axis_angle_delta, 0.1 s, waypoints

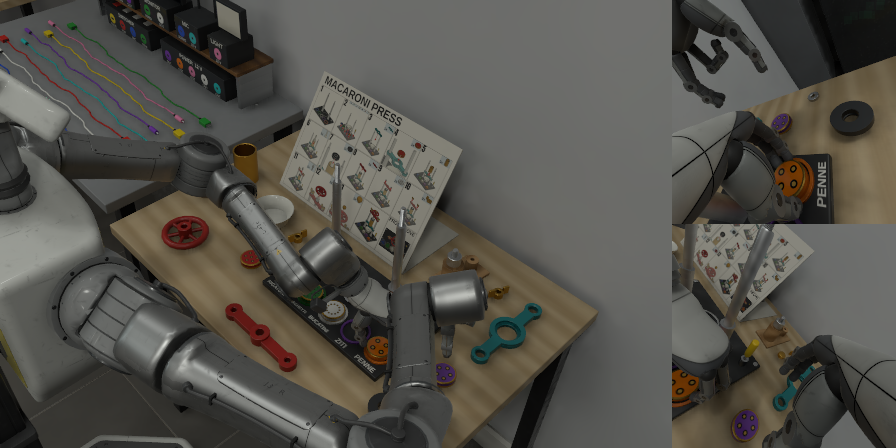R 577 -413 893, 0 0 -100, 92 39 1, 78, tips 11 4 134, 26 98 136, 6 98 135, -11 44 71. L 518 -302 794, 1 -1 -100, -53 84 -1, 44, tips 13 -17 134, 26 -76 135, 7 -77 135, -11 -47 60. Base. Camera -135 -847 1869, 52 53 -67, 73 -68 2

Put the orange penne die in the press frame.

right position: -0.1 -0.3 -6.0; rotation: 0.00 0.03 -1.00 3.8; gripper: 7.8; thumb: 0.0 0.0 0.0; index: 0.0 0.0 0.0; middle: 0.0 0.0 0.0; ring: 0.0 0.0 0.0
left position: 0.0 0.0 1.2; rotation: 0.74 0.67 -0.09 0.7; gripper: 4.6; thumb: 0.0 0.1 -0.1; index: 0.0 -0.3 0.0; middle: 0.0 -0.3 0.0; ring: 0.0 0.0 0.0
base: 0.0 0.0 0.0
